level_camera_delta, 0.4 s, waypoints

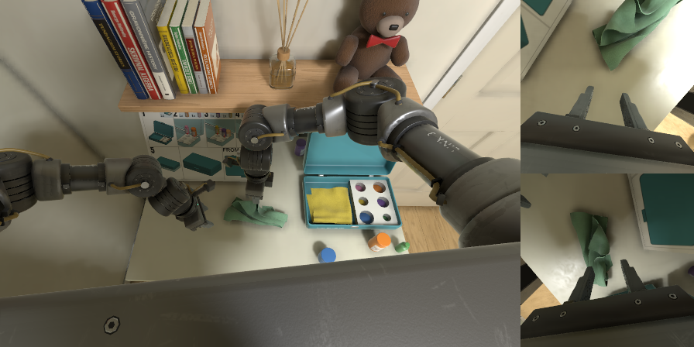R -9 701 332, 0 100 0, 15 0 99, 48. L -171 745 267, 24 97 10, 40 0 -92, 48. Base. Head -6 60. Camera 1619, 0 87 50, 100 0 0

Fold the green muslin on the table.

R474560496500505500500 L500500500 B500500500
